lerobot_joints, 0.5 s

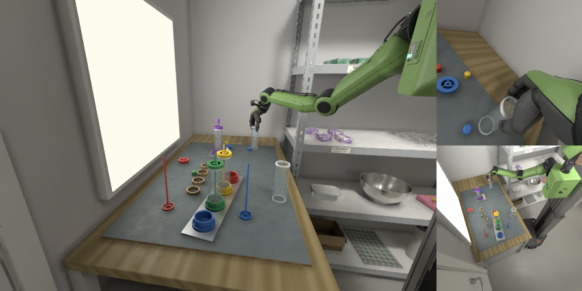R joints 37 28 58 -68 39, 622 -485 136, 0 0 -100, 63 -78 0, 38, tips 15 20 124, 24 73 125, 6 74 125, -10 41 63. Torso joints 819. Base. Camera 298 626 412, 43 -84 -32, -89 -46 0
{"j1.pos": 36.6, "j2.pos": 28.3, "j3.pos": 58.4, "j4.pos": -68.1, "j5.pos": 39.2, "grip.pos": 40, "thumb_x.pos": 14.9, "thumb_y.pos": 19.8, "thumb_z.pos": 124.1, "index_x.pos": 23.7, "index_y.pos": 72.9, "index_z.pos": 125.3, "middle_x.pos": 5.6, "middle_y.pos": 73.8, "middle_z.pos": 124.9, "ring_x.pos": -9.7, "ring_y.pos": 40.5, "ring_z.pos": 62.7, "t1.pos": 818.6, "forward.pos": 0.0, "left.pos": 0.0, "turn_left.pos": 0.0}

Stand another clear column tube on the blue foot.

{"j1.pos": 35.3, "j2.pos": 28.5, "j3.pos": 66.5, "j4.pos": -75.1, "j5.pos": 39.8, "grip.pos": 25, "thumb_x.pos": 17.8, "thumb_y.pos": 51.3, "thumb_z.pos": 114.3, "index_x.pos": 21.9, "index_y.pos": 56.1, "index_z.pos": 121.3, "middle_x.pos": 5.3, "middle_y.pos": 58.0, "middle_z.pos": 119.9, "ring_x.pos": -9.7, "ring_y.pos": 41.6, "ring_z.pos": 56.8, "t1.pos": 818.6, "forward.pos": -0.2, "left.pos": 0.0, "turn_left.pos": 0.0}
